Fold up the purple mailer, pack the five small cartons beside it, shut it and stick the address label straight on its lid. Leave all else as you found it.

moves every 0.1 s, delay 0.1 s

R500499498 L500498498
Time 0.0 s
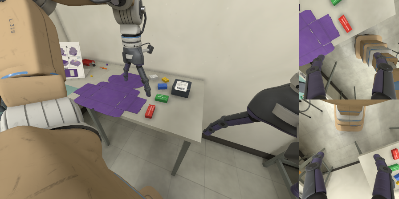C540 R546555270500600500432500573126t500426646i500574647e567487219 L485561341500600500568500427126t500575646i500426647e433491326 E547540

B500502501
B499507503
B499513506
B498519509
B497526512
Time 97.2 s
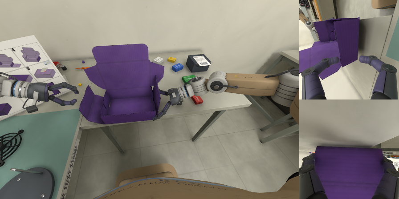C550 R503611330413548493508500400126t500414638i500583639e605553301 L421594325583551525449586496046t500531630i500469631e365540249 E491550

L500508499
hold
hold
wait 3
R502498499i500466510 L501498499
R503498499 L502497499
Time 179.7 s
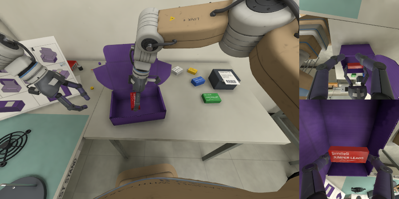C550 R481603327476597495515499401088t500446646i500551647e546521306 L437583312542591507485500599023t500522645i500483645e379508259 E491550

R500526500t500512500i500480499
R501513499501500500500t500504500i500493500
Rt500499500i500501500
Rt500497500i500503500
Rt500496500i500504500
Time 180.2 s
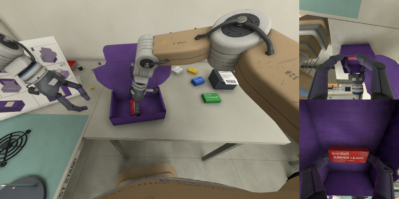C550 R480613327476597496515500401092t500444646i500552646e545526307 L437583312542591507485500599030t500524646i500477647e379508259 E491550

hold
Rt500499500i500503500
Rt500501500
hold
Rt500501500
Rt500501500
hold
R501499499
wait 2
R502499499 L502498499
R503499498
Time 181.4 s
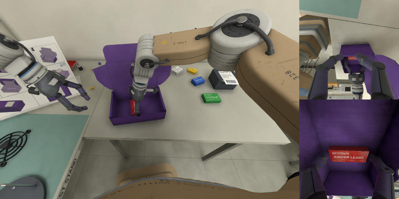C550 R480613327476597496515500401098t500442646i500556647e545526307 L437583312542591507485500599030t500524646i500477647e379508259 E491550

hold
hold
R501499499
hold
R502492499
R503478499
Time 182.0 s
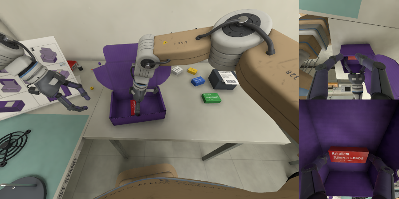C550 R481613327476597496515500401098t500442646i500556647e545525307 L437583312542591507485500599030t500524646i500477647e379508259 E491550

R504469499
R505467499
R509465500
R516459501
R529467503500501500500
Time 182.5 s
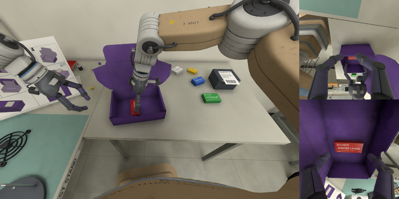C550 R484596328476597497515501401098t500442646i500556647e551514305 L437583312542591507485500599030t500524646i500477647e379508259 E491550

R544482505e539485502
R553496507499501500500t500512500i500488500 L502498499
R556499508499502500500
R555499507t500510500i500490500
R556499507500502499500
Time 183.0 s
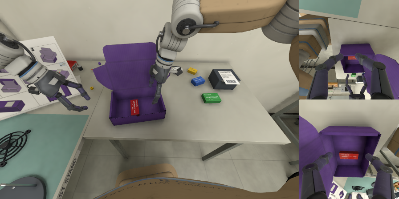C550 R508590332475597498512501401077t500453646i500547647e576510306 L437583312542591507485500599030t500524646i500477647e379508259 E491550

R555499507t500497501i500494500
R555499508500502499500t500497500i500499500
R555499508t500501500
R554499507499501500500t500505500i500494500e532499487
R554499507499502500500t500503500i500501500
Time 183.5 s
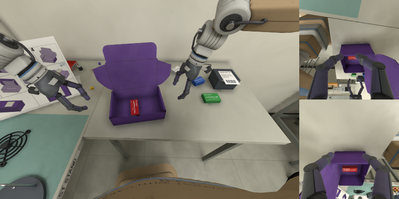C550 R537590336476597498510501400073t500453646i500543647e597510300 L437583312542591507485500599030t500524646i500477647e378508259 E491550

R554499508
R554499508500502499500
R554499507
R554499507500502499500
R553498507501502499500
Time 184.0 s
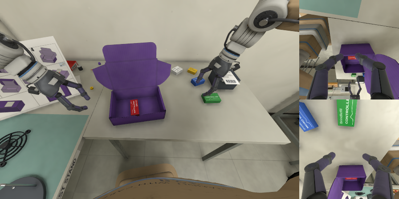C550 R567590341475597498506500400071t500455646i500544647e610512293 L437583312542591507485500599030t500524646i500477647e378508259 E491550

R551499507500502499500
R545499506
R533498504500501499500
R514498501
hold
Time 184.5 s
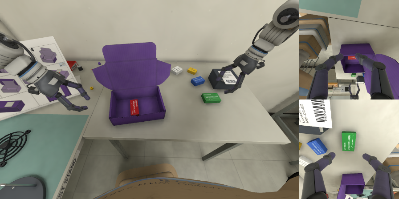C550 R589590345475597499504500400072t500455646i500544647e614512291 L437583312542591507485500599030t500524646i500477647e378508259 E491550

hold
hold
hold
hold
hold
R498498499
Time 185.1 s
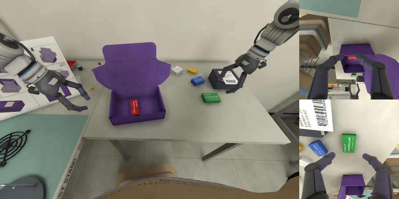C550 R589590345476597499504500400072t500455646i500544647e613512291 L437583312542591507485500599030t500524646i500477647e378508259 E491550

hold
hold
R499499499
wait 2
R496517498t500501500
R492536498
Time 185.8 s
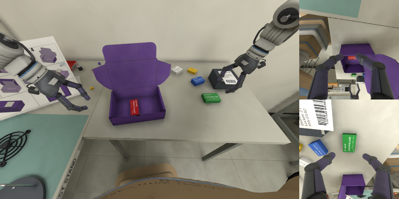C550 R588593345476597499504500400071t500456646i500544647e614514292 L437583312542591507485500599030t500524646i500477647e378508259 E491550

R491543499
R491540498501501500500e503528507
R493532498
R495524498
R497512499
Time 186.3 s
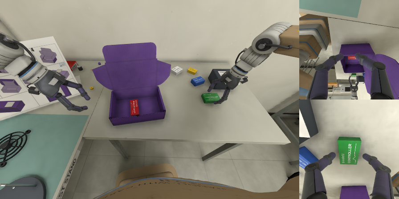C550 R584613345476597499503500400071t500456646i500544647e615526294 L437583312542591507485500599030t500524646i500477647e378508259 E491550

hold
hold
Rt500506500i500494500
Rt500512500i500488500
Rt500512500i500488500
Rt500512500i500488500
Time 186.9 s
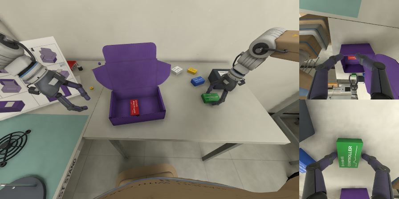C550 R584614345476597500503500400055t500465646i500536647e615526294 L437583312542591507485500599030t500524646i500477647e378508259 E491550

Rt500503499i500496499
Rt500508498i500487497
Rt500513496i500478494
Rt500515496i500476494
R500495498t500517496i500475494
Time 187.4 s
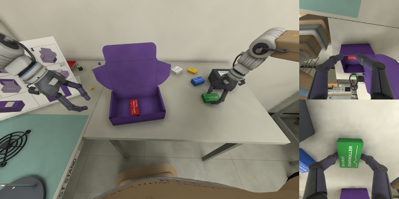C550 R584614345476597500503500400049t500468646i500533646e615526294 L437583312542591507485500599030t500524646i500477647e378508259 E491550

R502479498
R505461499
R506452499
R505454498
R502470498
